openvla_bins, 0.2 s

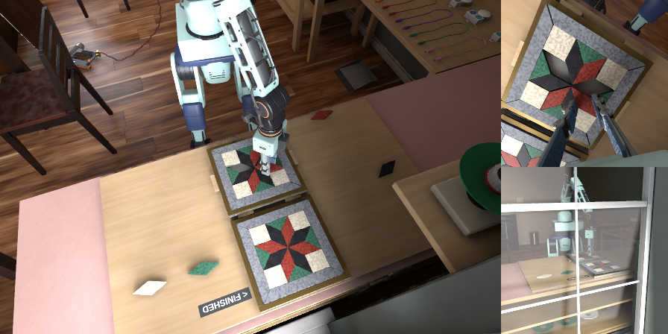R 58 -8 949, 3 51 86, 44 -78 45, 33. Base. Camera 870, -4 -51 -86

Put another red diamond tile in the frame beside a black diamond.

128 128 128 128 128 128 82 128 128 128
